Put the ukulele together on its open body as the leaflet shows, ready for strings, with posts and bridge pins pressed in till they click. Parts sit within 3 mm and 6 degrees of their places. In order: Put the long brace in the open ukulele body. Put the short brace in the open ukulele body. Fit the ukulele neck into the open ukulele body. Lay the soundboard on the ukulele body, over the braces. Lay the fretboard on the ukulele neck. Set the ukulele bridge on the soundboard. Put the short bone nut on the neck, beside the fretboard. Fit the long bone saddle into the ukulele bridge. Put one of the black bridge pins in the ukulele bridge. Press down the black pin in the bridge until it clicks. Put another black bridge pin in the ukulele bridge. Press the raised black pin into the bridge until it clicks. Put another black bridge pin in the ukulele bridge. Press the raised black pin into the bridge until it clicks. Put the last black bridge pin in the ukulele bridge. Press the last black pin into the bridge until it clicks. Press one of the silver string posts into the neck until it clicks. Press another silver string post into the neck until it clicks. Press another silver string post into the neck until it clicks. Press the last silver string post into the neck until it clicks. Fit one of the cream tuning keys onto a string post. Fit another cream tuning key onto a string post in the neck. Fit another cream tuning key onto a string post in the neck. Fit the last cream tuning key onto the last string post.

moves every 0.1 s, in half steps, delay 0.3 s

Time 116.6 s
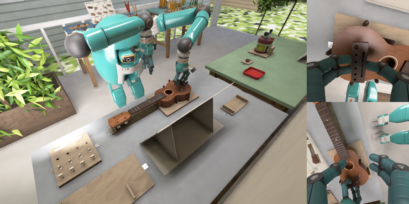C542 R490603432501600500464500593048t500467646i512532647m488532647e427554392 L537636440500600500427500431024t500523629i512482630m488482630e572556502

L498504500
L500500500500500500500
L500500500
L498502500
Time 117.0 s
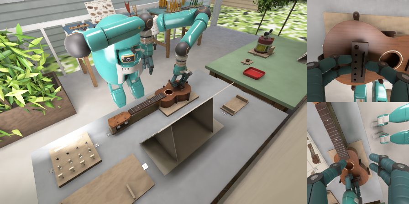C542 R490603432501600500464500593048t500467646i512532647m488532647e427554392 L534640440500600500419500441024t500523629i512482630m488482630e572558500

L494508501496500502500
L492510501494500503500
L496506500
L498504498
L498506498
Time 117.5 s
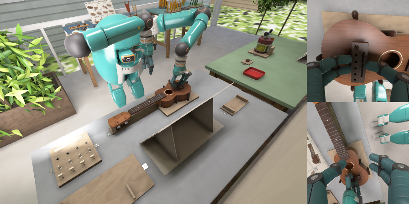C542 R490603432501600500464500593048t500467646i512532647m488532647e427554392 L533641440499600499419498441024t500523629i512482630m488482630e572558501

L500510500
L502512500
L502510500
L500504500
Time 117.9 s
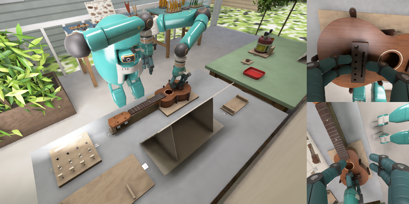C542 R490603432501600500464500593048t500467646i512532647m488532647e427554392 L533642440498600497419497441024t500523629i512482630m488482630e572559500

hold
hold
Lt500496498i500503499m500503499
Lt500498499i500501500m500501500
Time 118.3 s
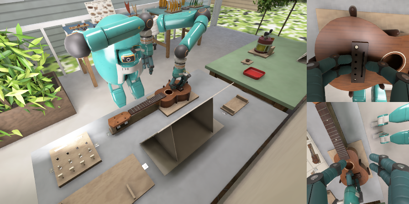C542 R490603432501600500464500593048t500467646i512532647m488532647e427554392 L533644440498600497420497441024t500523629i512482630m488482631e572560500

Lt500501500i500499500m500499500
Lt500502500i500498500m500498500
Lt500503500i500497500m500497500
Lt500504501i500496500m500496500
Lt500504500i500495500m500494500
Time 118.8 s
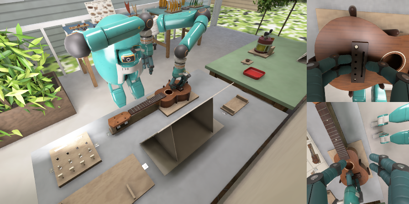C542 R490603432501600500464500593048t500467646i512532647m488532647e427554392 L533644440498600497419497441025t500523629i512481631m488481631e572560500

Lt500502500i500496500
Lm500497500
Lt500499500
hold
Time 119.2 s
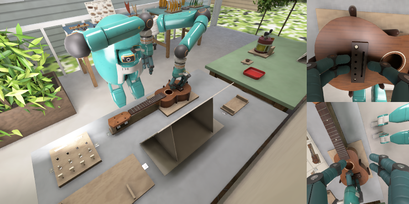C542 R490603432501600500464500593048t500467646i512532647m488532647e427554392 L533644440498600497419497441033t500527630i512477631m488477631e572560500

hold
L500488500
L500472500
L500458500
L498446500
